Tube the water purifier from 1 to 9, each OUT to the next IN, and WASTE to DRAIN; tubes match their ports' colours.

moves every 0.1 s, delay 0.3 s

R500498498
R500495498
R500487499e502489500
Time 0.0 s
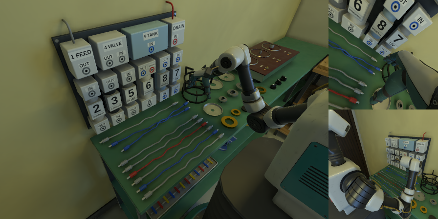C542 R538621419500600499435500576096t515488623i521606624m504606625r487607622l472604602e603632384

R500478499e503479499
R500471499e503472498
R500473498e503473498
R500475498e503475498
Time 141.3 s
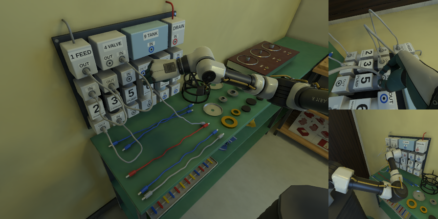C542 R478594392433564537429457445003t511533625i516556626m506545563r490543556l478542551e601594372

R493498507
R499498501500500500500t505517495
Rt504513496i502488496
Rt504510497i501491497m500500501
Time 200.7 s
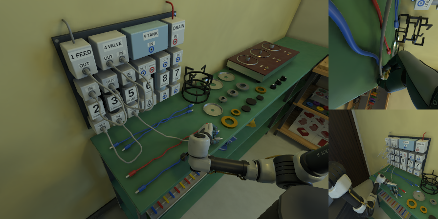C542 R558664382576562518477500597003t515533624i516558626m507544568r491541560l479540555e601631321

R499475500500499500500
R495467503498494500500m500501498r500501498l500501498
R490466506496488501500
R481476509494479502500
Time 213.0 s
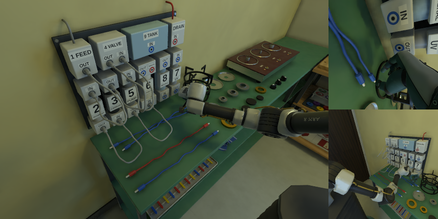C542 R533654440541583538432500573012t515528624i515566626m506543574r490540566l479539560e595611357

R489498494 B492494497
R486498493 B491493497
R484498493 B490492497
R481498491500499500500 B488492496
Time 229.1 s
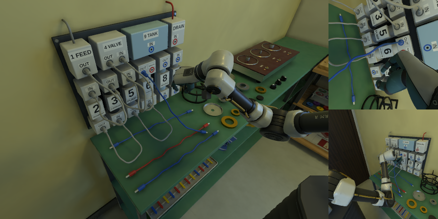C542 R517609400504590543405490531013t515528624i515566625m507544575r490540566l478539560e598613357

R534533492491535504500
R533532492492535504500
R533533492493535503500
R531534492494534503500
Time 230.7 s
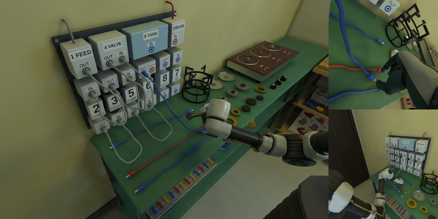C542 R547652393516599502489500599013t515528624i515566625m507544575r490540566l478539560e614627340

R493508496503493485500
R494510496503494486500
R494512497502496489500
R494512498501498494500
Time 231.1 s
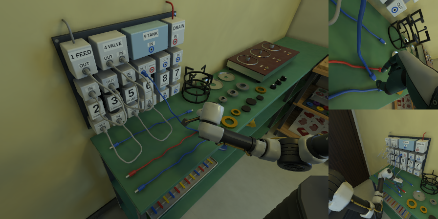C542 R546655393530595505482500598013t515528624i515566625m507544575r490540566l478539560e608627336

R496510498
R498506498
hold
hold
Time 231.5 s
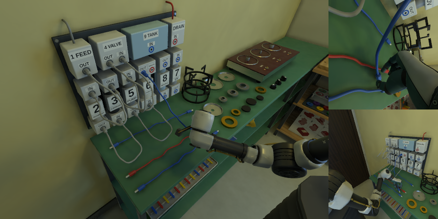C542 R543660392542590510478500597013t515528624i515566625m507544575r490540566l478539560e601628331

R501498499
hold
Rt500505500i500497500
hold
Rt500505500i500497500
Rt500504500i500497500
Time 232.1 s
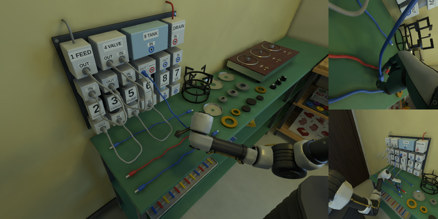C542 R543661392542590510478500597013t515528624i515566625m507544575r490540566l478539560e601628330

Rt500504500i500497500
Rt500504500i500496500
Rt500502499i500498499m500500499
Rt500507497i501493497m500500497r500501498l501501498
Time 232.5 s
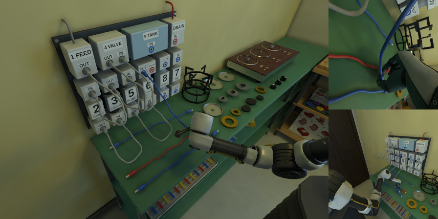C542 R543661392542590510478500597006t515533624i515563625m507544575r490540566l478539560e601628330

Rt501513495i502488496r500500497
Rm500500497l501500497
Rm500500497r500500497l500500497
R500498499i502488496m500500497r500500497
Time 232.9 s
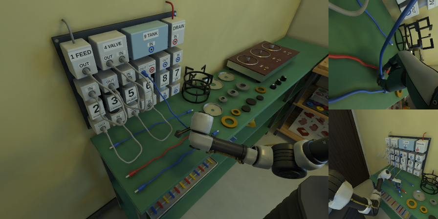C542 R543661392542590510478500597003t515535624i516561624m507544573r490541565l479539559e601628330

Rm500500497r500500497l500500498
Rm500500497r500500497l501501498
hold
R500496499m500500497r500501497l500501498
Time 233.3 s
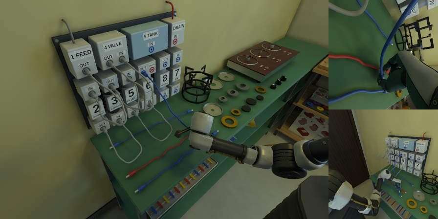C542 R543661392542590510478500597002t515535624i516561625m507544570r491540562l479540556e601628330

R500486499
R500474500500499500500m500500497r499501498l500500498
R499463503500494499500
R499458508499488497500
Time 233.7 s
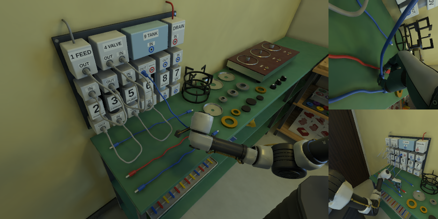C542 R543659392542590510478500597002t515535624i516561625m507544565r491541558l479541553e601628331

R497460515499479495500t502512496m500501499r500501499l500501499
R494465520499471494500
R492470522500466493500
R492471522501465492500
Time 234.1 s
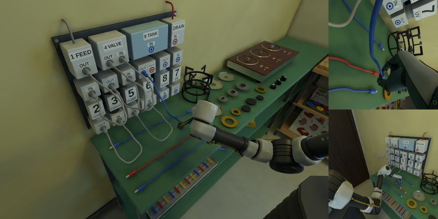C542 R543646394543589514466501594002t515535624i516561625m507544564r490541557l479541552e600627334

R491472522502464491500
R490471522503465491500
R489469522504465490500
R490468521505465489500
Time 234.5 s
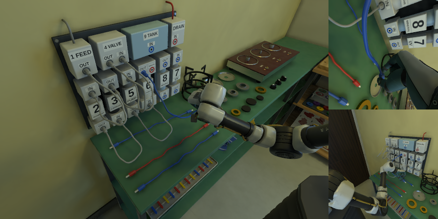C542 R538633406540584537424508564003t515535624i516561625m507545563r490542556l478542551e606621349

R491468521506465489500
R492468521506466488500
R494469520506466488500
R495469518506466488500
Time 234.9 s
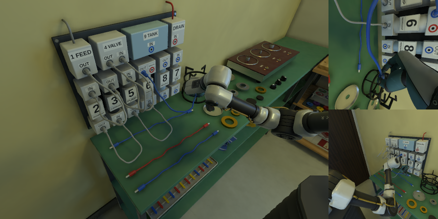C542 R534620416528575560404518521003t515535624i516561625m507545563r490542556l478542551e612612363

R496471515507466489500
R496471513507466489500
R495472512507467490500
R494473513507469492500
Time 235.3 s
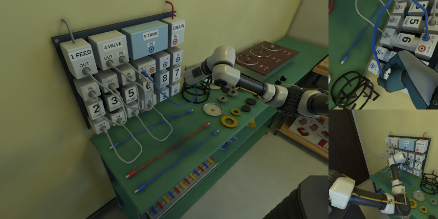C542 R531610424510566574407533483003t515535624i516561625m507545563r490542556l478542551e617600373

R491478519506476495500
R488482524505483498500
R486490523503491500500
R487496518501496500500
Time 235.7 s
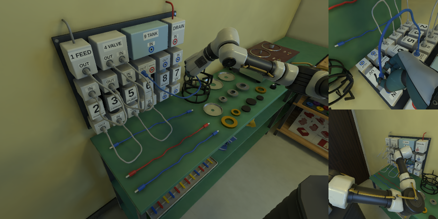C542 R527598431481557580429548448003t516535624i516561625m507545563r490542556l478542551e622582384

R491499509
hold
hold
hold
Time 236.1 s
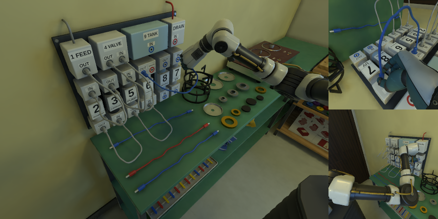C542 R522596439474556579434549443003t516535624i516561625m507545563r490542556l478542551e613586382

hold
R499499501503498502500
R498499502505496503500
R498499503504497503500
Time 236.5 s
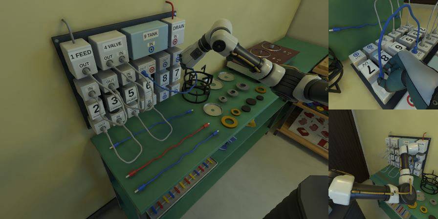C542 R521596439474556579434550444003t516535624i516561625m507545563r490542556l478542551e611587381

R497497503
R496498504
R495498504
hold
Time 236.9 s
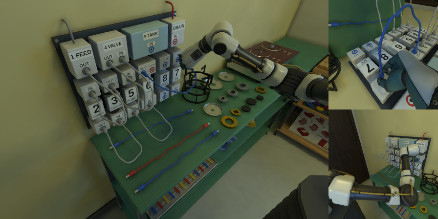C542 R520596441470551580434550444003t516535624i516561625m507545563r490542556l478542551e613587382

hold
hold
R500498501
hold
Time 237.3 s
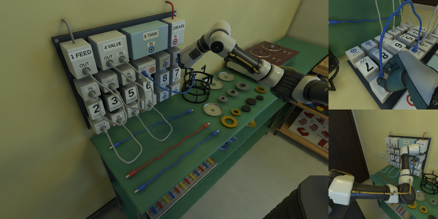C542 R519596442470551580434550443003t517536624i516561625m507545563r490542556l478542551e610588381

hold
R500498500
R501498499
R503498496t500511497r500501500
R505498494
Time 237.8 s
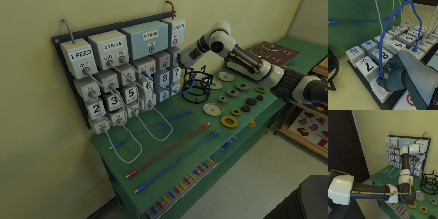C542 R519596442470551580434550443003t517536624i516561625m507545563r490542556l478542551e610588381

R506498492
R506498492
hold
hold
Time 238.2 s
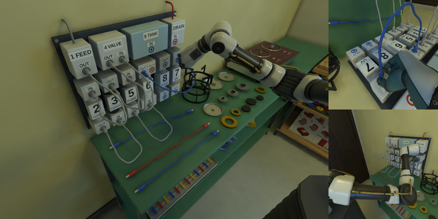C542 R520596441470551580434550444003t516535624i516561625m507545563r490543556l478542551e612587382

R500498498
hold
hold
R501497500500498500500
R501496501501498500500
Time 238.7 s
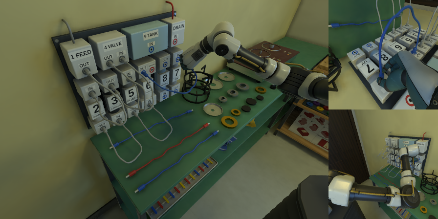C542 R521596439470551580434550444003t516535624i516561625m507545563r490543556l478542551e616585383

R500496502
R498497503
R496498504
R495498504
R497498502500499500500
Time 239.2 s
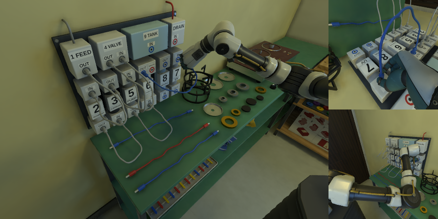C542 R521595440468551580435550443003t516535624i516561625m507545563r490543556l478542551e615585383

hold
hold
hold
R498498501t500515495i502485495
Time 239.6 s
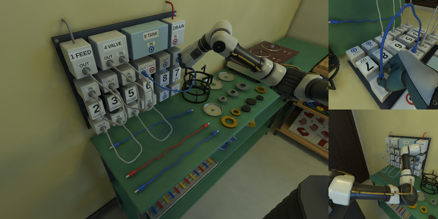C542 R520595442468551580435550442003t516535624i516561625m507545563r490543556l478542551e612586382

R496498503t501524490i504476490
R495498504t502526488i505474488
R495499505t502527488i504474488
R495499505t501526489i502473488
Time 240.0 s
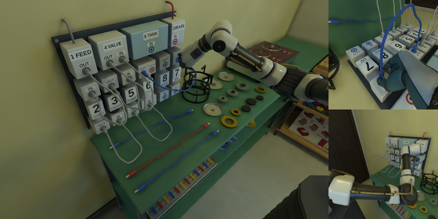C542 R520595442468551580436550442003t516535624i516561625m507545563r490543556l478542551e611586382

hold
hold
hold
R499499500t501519492i502479491
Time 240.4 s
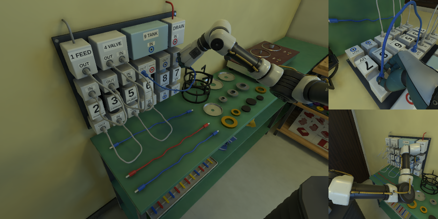C542 R519595443468551580436550442002t516536624i517560625m507545563r490543556l478542551e608587381

R501500497t500507498i500492498
R503500494500502500500t500499500i499501500
R504500491499503499500t500497500i498503500
R506498488498503499500t501497500i499503500
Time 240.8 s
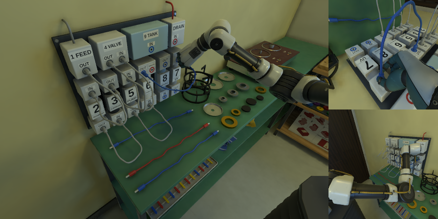C542 R519595443468551580436550442002t516537624i521561625m507545563r490543556l478542551e609587381

R507497486498503498500t501498500
R506497490t500496500i499501500m500499502r500499502l500499501
Ri498500500m500498506l500499504
R500499499t499496501i498500500m500498507r500498506l500499503
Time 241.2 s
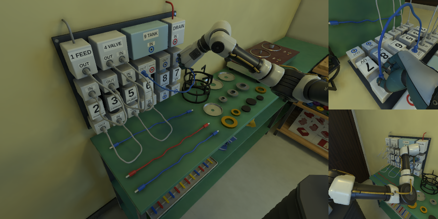C542 R520596440471552580434550444007t516533624i518564626m507545563r490543556l478542551e613587382

Rm499499507r500499504l501499505
Ri499501500m499500502l500500503
Rt499506500i499495500m499501504r500500505l501499505
R500500498i500495500
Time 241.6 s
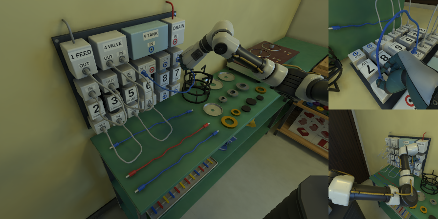C542 R521596438473553580434550444010t516529624i516565626m507543569r490541560l478540554e613587382

R499500499t499506500i500494500
Rt500505500i501494500m500500501
Rt500505500i500494500
R500499499t500505500i500494500
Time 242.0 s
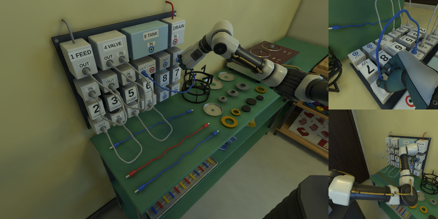C542 R521596438473553580434550444005t515532625i515562626m506544573r490541565l479539559e613587382

R499498501t500506499i501493499
R498498503t500507499i501493498
R496497505i501497499
R494496507t501511497i502489497m500500499r500500499l500500499
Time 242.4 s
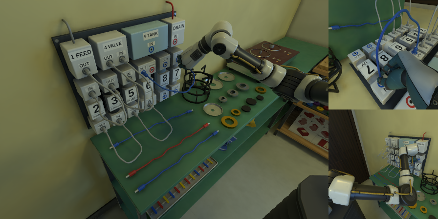C542 R521596439473553580434550444000t515537625i516556626m506544574r490541566l479539560e612587381

R493495509m500500498r500500498l500500498
R491496511
R490497512t500512496i501489496m500500498r500500498
R489498513501500501500l500500499
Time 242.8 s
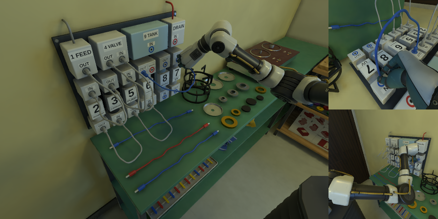C542 R520596439473554580434550444000t516539625i517556627m506544574r490541566l479539560e609588380

R490499512
R492497511
hold
hold
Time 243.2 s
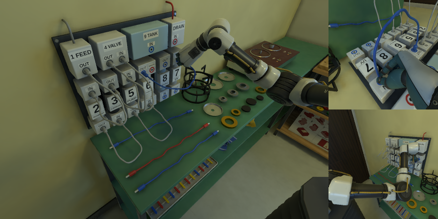C542 R519595441473555579434550444000t516536626i517552626m506544571r490541563l479539558e603589379

R495498508
R498498505t499509497i500496498r500500501
R500499502t499500499i499506500m500500502r500500502l500500501
R502499499t499493499i498514501m500500503l500500502
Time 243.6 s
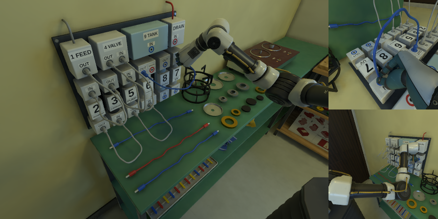C542 R519595441474555579434550444000t516535626i517552626m506544571r490541563l479539557e603589379

R502497498t499493499i497517500r500500502
R502495495t499493499i498512497
R501489488t499497500i499504499
R500482483t500499500
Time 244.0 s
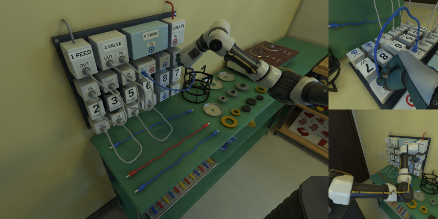C542 R519596441473553580434550444001t516534625i517556627m506544573r490540565l479539558e607588380

R500479482i500499501
R501480482500501500500
R506483479501504498500
R514487474503508496500
